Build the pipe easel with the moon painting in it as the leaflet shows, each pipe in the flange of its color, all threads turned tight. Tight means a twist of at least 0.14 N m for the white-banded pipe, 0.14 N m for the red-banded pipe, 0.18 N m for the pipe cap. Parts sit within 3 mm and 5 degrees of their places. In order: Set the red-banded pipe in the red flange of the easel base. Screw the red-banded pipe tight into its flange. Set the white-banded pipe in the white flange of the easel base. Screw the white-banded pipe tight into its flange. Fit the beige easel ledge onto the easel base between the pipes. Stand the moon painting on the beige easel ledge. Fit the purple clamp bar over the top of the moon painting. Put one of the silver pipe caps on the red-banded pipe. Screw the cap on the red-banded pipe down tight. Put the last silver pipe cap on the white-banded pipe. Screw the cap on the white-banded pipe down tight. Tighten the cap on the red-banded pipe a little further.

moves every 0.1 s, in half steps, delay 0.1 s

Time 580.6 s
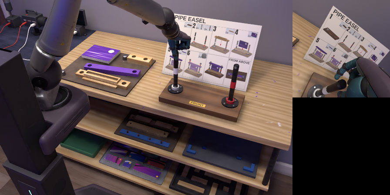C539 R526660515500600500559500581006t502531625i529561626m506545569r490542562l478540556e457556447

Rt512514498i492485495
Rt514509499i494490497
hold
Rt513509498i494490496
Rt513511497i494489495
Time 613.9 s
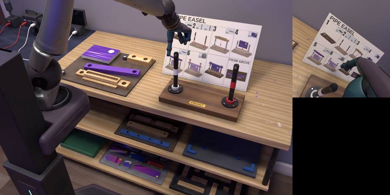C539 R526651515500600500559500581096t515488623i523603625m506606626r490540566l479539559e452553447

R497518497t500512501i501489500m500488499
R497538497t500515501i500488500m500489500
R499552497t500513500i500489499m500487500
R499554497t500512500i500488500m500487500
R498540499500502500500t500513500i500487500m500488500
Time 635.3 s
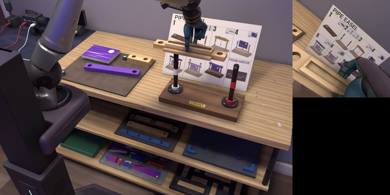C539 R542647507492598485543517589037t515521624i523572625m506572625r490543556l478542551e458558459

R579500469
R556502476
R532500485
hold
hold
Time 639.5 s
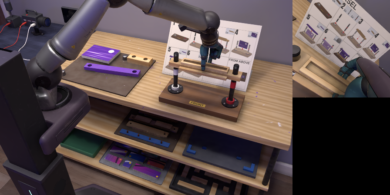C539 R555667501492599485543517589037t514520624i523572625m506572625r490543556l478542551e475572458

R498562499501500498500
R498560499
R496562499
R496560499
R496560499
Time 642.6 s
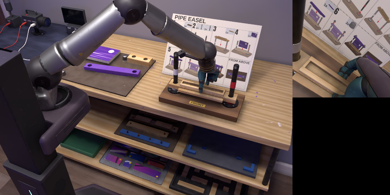C539 R555695501491599486543516589037t515520624i524572626m506572625r490543556l478542551e485585458

Rt500497500i500504500m500503500
Rt500494500i500506500m500507500r500499501l500500501
Rt500492500i500508500m500510500r500498504l500499504
Rt500495500i500505500m500506500l501497504
Rt500498500r500499506l500499504
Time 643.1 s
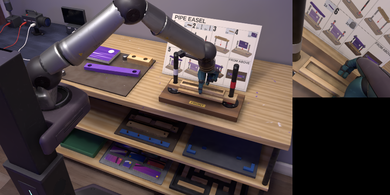C539 R555695502491599486543516589053t515512625i524580626m506581625r490542558l478541553e485585458

Rt500501500
Rl500500502
Rr500500502
Rr500500502l501500502
Rr500500502
Rr500500502l500500502
Rt500498500i500503500m500502500
R497482497t500497500m500503500r500499501
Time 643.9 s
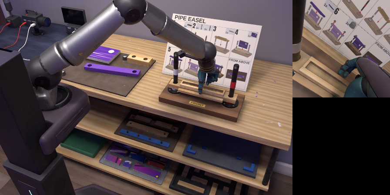C539 R555695502491599486543516589054t515512625i524581626m506582625r490541565l478540558e485585458

R496460499l501500501
R492424504
R483392513498500499500
R471370524l500499500
R460362533
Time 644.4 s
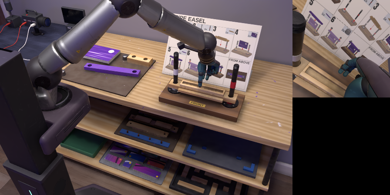C539 R554683502492599486543516589060t514509625i524584626m506585625r490540566l479540559e482579458

R454362538497500501500
R451364543497500501500
R442374551495500503500
R430390562495500503500
R414420578492500504500
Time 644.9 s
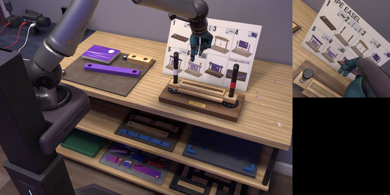C539 R545657511491598484543518588060t514509625i524584626m506585625r490540566l479539559e468565461

R402452588
R394480596493500502500
R390498599493500502500
R390512599492500504500
R390524599
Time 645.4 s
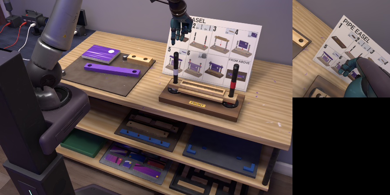C539 R525649529489597479543523587060t514509625i524584626m506585625r490540566l479539559e455558468

R394536596492500504500
R394544596
R396548595493500502500
R396548595495500503500
R396546595495500503500
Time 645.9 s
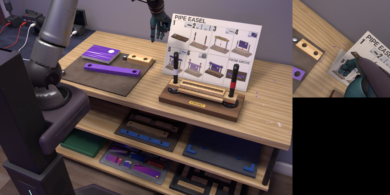C539 R504657549487596475542528586060t514509625i524584626m506585625r490540566l479539559e448559479

R394548594493500502500
R394548596493500502500
R396548595493500502500
R396548595495500503500
R396548595495500503500
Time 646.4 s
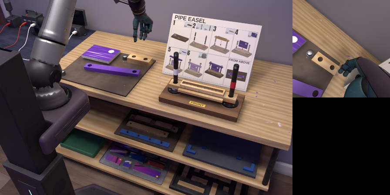C539 R484667568486594470542533585060t514509625i524584626m506585625r490540566l479539559e441564492

R396548595495500503500
R396548595495500503500
R397548593495500503500
R396548595494500504500
R397548593492500504500
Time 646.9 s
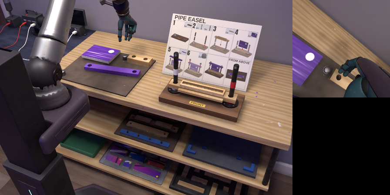C539 R463676587484593466541537583060t514509625i524584626m506585625r490540566l479539559e434573507

R396548595
R397548593495500503500
R397548593495500503500
R409544582495500503500
R424536566
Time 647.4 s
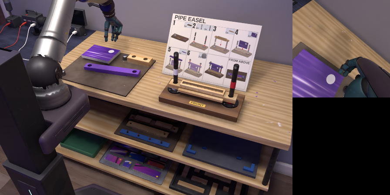C539 R443686606482591462540542581060t514509625i524584626m506585625r490540566l479539559e425590521

R451522543497500501500
R472510521
R489504507
hold
hold
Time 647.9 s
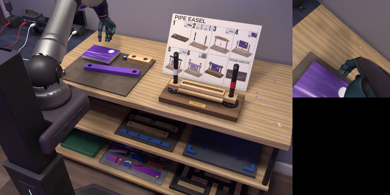C539 R434690614481590460540544580060t514509625i524584626m506585625r490540566l479539559e421603527

hold
R501510498
R503526499
R503550499
R503566497
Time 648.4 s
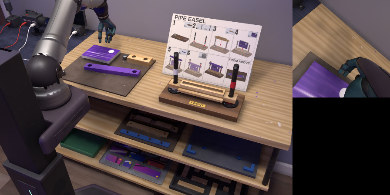C539 R434693614481590460540544580060t514509625i524584626m506585625r490540566l479539559e421604527

R501566496
R501554496
R499534496
hold
hold
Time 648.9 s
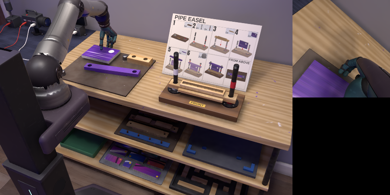C539 R434704614481590460540544580060t514509625i524584626m506585625r490540566l479539559e422611529

R501500496
hold
Ri500501500
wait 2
R504500495
R506500496
Ri500501499
R504500495i500502499
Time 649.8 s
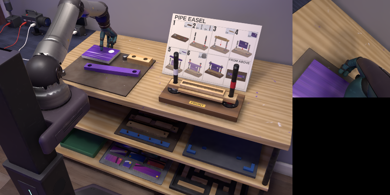C539 R435704614481590460540544581060t514509625i524584626m506585625r490540566l479539559e422611529

hold
Ri500502500
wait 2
R501502496
R501504496
R501506496i500502501
R501508496
R501498496
hold
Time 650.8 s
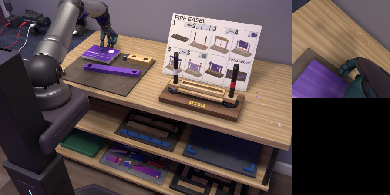C539 R435704614481590461540543581059t514509625i524583626m506585625r490540566l479539559e422611529

hold
Ri500504500
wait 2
R495500490i500504500
R489500482499500502500
R486500477
R487502475
R488502477
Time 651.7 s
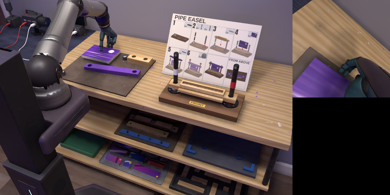C539 R434704612481590461540543581062t514509625i524587626m506585625r490540566l479539559e422608529

R490502478i500499500
R490502478
R490502478i500498500
R492500480i500498500
R493496483
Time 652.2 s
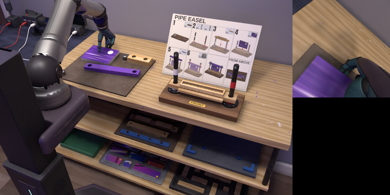C539 R432704609481590461540544581061t514509625i523586625m506585625r490540566l479539559e420604527

R494490486
R496482486i500499500
R497476489
R497472489
R495468488
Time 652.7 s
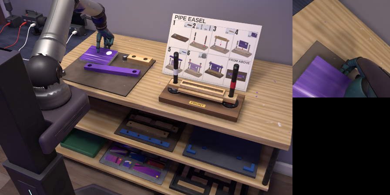C539 R431702606481590460540544580061t514509625i523585625m506585625r490540566l479539559e420600526

R496466486
R495458484503500499500
R494456479504500499500
R490452474508500496500
R487452469512500495500
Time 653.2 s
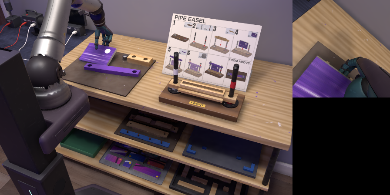C539 R430696604481590461540543581061t514509625i523585625m506585625r490540566l479539559e418593523

R484452463514500494500
R482454458515500492500
R479458453518500491500
R478462451518498491500
R477468448522498490500
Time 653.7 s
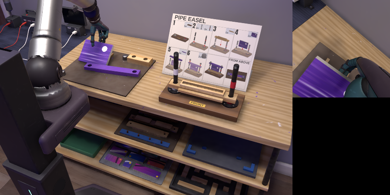C539 R427687597485594470542534584061t514509625i523585625m506585625r490540566l479539559e413579515

R475472446525500489500
R476478444525500487500
R475484446525500487500
R478490451523500488500
R482492457522500490500
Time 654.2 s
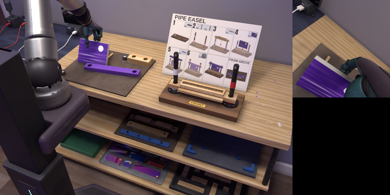C539 R422682588493599485543516589061t514509625i523585625m506585625r490540566l479539559e403568504

R488494471515500492500
R493496481
hold
hold
hold
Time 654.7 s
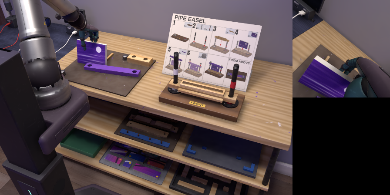C539 R420681583498600495544505590061t514509625i523584625m506585625r490540566l479539559e395565500

hold
Rt501504500i500495500m500495500
hold
Rt500504500i500495500m500495500
Rt500504500i500495500m500495500
Rt500504500i500495500m500495500
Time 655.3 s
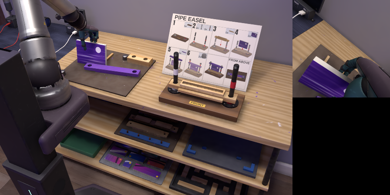C539 R420681583498600495544505590052t515513625i523580625m506580625r490540566l479539559e395565499

Rt500504500i500495500m500495500
Rt500504500i500495500m500495500
Rt500504500i500495500m500495500
Rt500504500i500495500m500495500
Rt500505500i500495500m500495500
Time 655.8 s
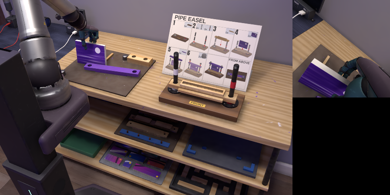C539 R420681583498600495544506590039t515518625i523572625m506573625r490540566l479539559e395565499

Rt500505500i500495500m500495500
Rt500505500i500495500m500495500
Rt500505500i500495500m500495500
Rt500505500i500495500m500495500
Rt500506500i500495500m500495500
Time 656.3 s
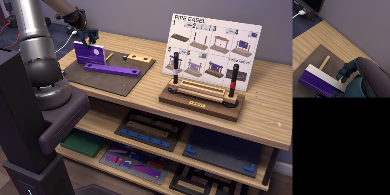C539 R420681583498600495544506590025t515525625i523564626m506565625r490540566l479539559e395565499

Rt500506500i500494500m500495500
Rt500505500i500494500m500495500
Ri500494500m500495500
Rt500504499i500498499m500499499
Rt500510497i499497498m500498498r500501499l500501499
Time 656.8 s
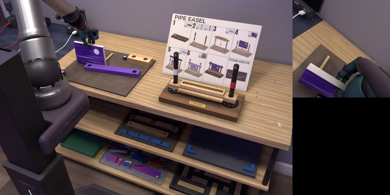C539 R420681583498600495544505590013t515530625i524558626m506559626r490540566l479539559e395565499

Rt501515495i499496497m500496497r500500497l501500497
Rt501515495i499494497m500494497l501501497
Ri499492498m500493497r500500497
Rt501513496r500500497l501500498
Rr500500497l500500498
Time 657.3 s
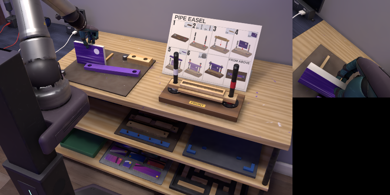C539 R420681583498600495544506590011t515532624i524558625m506559625r490540563l479540556e395565500

Rr500500497l500500498
hold
Rr500501497l500501498
R501494498
R501476498
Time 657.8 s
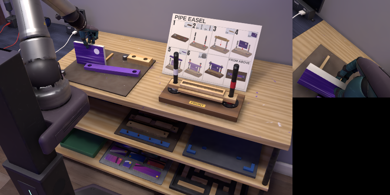C539 R420681583498600495544505590011t515532624i524558626m507559625r490540559l479540553e395565499

R506452496t502513496r499501498l500501498
R521428481
R542418461
R568430438499500502500r500502499
R590452422
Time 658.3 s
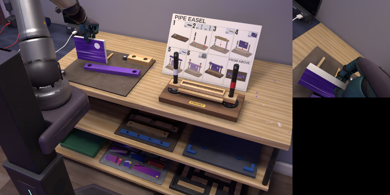C539 R423671580498600495544505590011t516532624i524558626m507559625r490541556l478541551e398560494

R602470411497500501500
R607478408
R606480406497500501500
R606480404
R608480405497500501500
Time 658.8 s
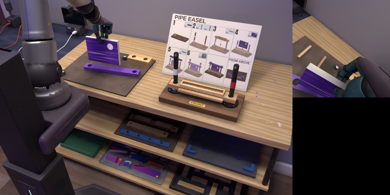C539 R443665563497600494544507590011t516532624i524558626m507559625r490543556l478541551e412551481

R608480405
R608480406497500501500
R608480406
R608482405497500501500
R610482405
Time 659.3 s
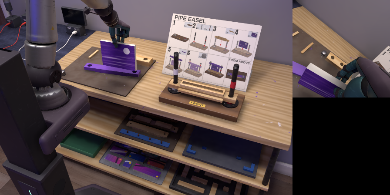C539 R464661545496600493544508590011t516532624i524558626m507559625r490543556l478541551e426547467

R609482403497500501500
R608480405
R608480405
R610482407498500499500
R615486411
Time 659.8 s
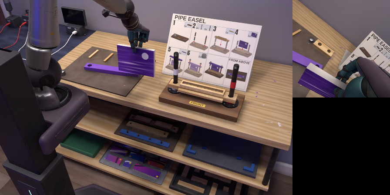C539 R486658526495600492544510590011t516532624i524558626m507559625r490543556l478541551e433547456

R617490416
R621492423i498492497m499494498
R626496429
R626498433
R628500434
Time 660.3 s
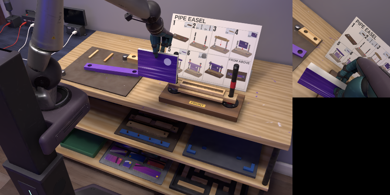C539 R510656511495599491543510589011t516532624i524558626m506559625r490543556l478541551e443549451

R628500434
R628500434
R626500435
R624500441498500499500
R620504467492500504500
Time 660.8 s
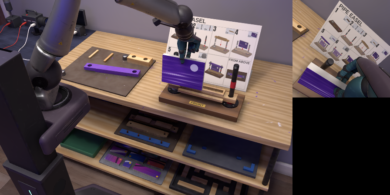C539 R536657498495599491543510589011t516532624i524558626m506559625r490543556l478541551e458556448

R614510499486500506500
R591518538478500510500
R566520563476500509500
R541518568478500510500
R528512557481500507500
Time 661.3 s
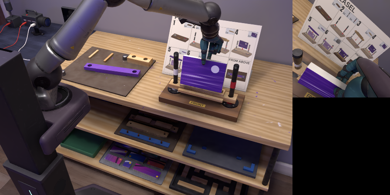C539 R555660501490597480542523588011t516532624i524558626m506559625r490543556l478541551e474569455

R514506536
R507502517
hold
hold
hold
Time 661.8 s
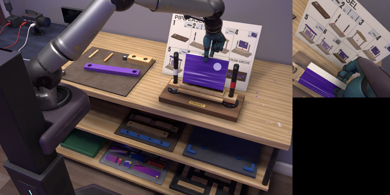C539 R558661507487596473542529586011t516532624i524558626m506559625r490543556l478541551e478576463

hold
hold
R496498501
R493498502
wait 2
R496496499
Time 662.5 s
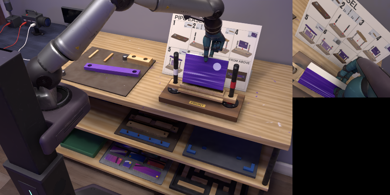C539 R558661507487596474542529586011t516532624i524558626m506559625r490543556l478541551e478576464

hold
hold
R497502497507504498500
R497506497512506495500
R497506495
hold
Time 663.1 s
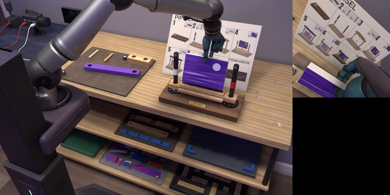C539 R557662507488597477544526586011t516532624i524558626m506559625r490543556l478541551e478575462

R498500499503502499500
hold
hold
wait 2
R496502499501500498500
R498504499
